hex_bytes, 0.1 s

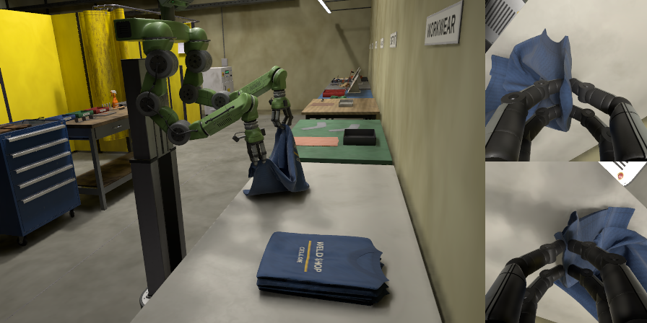R 47 438 1510, 15 99 3, -32 2 95, 0, tips 19 -8 147, 18 9 148, -18 8 148, -18 -8 148. L 186 352 1808, 8 100 -3, 87 -6 49, 1, tips 19 8 145, 18 -9 144, -18 -10 145, -18 8 144. Base. Camera 1448, -1 28 96, 100 5 0

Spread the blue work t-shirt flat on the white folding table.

84C79C76E8277EE72FFFF8008008008008008008008008008008008008478117D07E67E787BFFF800800800800800800800800800800800800800800800
